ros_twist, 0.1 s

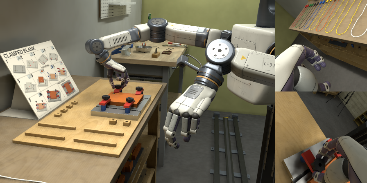R 548 -366 85, -4 -1 -100, -99 -10 4, 25, tips 14 27 124, 24 68 125, 5 67 125, -10 40 61, -21 39 55. L 505 413 166, 4 0 -100, -85 -53 -4, 32, tips 15 -23 124, 23 -70 126, 6 -70 125, -10 -40 66, -22 -39 59. Base. Camera 752 1081 494, -20 -94 -29, -98 20 3

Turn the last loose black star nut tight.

right_twist: {linear: {x: 0.000, y: 0.000, z: 0.000}, angular: {x: 0.00, y: 0.00, z: 0.00}}
right_gripper: {position: 0.010}
right_thumb: {thumb_x: 0.000, thumb_y: 0.000, thumb_z: 0.000}
right_index: {index_x: 0.000, index_y: 0.000, index_z: 0.000}
right_middle: {middle_x: 0.000, middle_y: 0.000, middle_z: 0.000}
right_ring: {ring_x: 0.000, ring_y: 0.000, ring_z: 0.000}
right_little: {little_x: -0.006, little_y: 0.000, little_z: -0.017}
left_twist: {linear: {x: 0.000, y: 0.000, z: 0.000}, angular: {x: 0.00, y: 0.00, z: 0.00}}
left_gripper: {position: 0.032}
left_thumb: {thumb_x: 0.000, thumb_y: 0.000, thumb_z: 0.000}
left_index: {index_x: 0.000, index_y: 0.000, index_z: 0.000}
left_middle: {middle_x: 0.000, middle_y: 0.000, middle_z: 0.000}
left_ring: {ring_x: 0.000, ring_y: 0.000, ring_z: 0.000}
left_little: {little_x: 0.000, little_y: 0.000, little_z: 0.000}
cmd_vel: {linear: {x: 0.000, y: 0.000}, angular: {z: 0.00}}
